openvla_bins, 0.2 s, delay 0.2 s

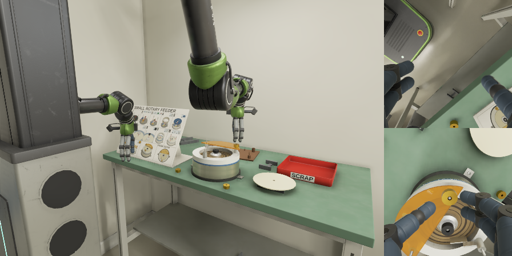R 196 41 1009, 1 99 15, 0 15 -99, 31, tips 0 -25 145, 12 24 147, -12 24 147. L -270 111 986, 1 98 20, 0 -20 98, 88, tips 0 53 146, 12 -52 147, -12 -52 147. Base. Camera 409, -1 -98 -20

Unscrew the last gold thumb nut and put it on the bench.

128 139 129 128 128 128 63 128 128 128 128 128 128 128 128 128 128 128 128 128 128 128 179 128 128 128 128 128 128 128 128 128 128 128 128
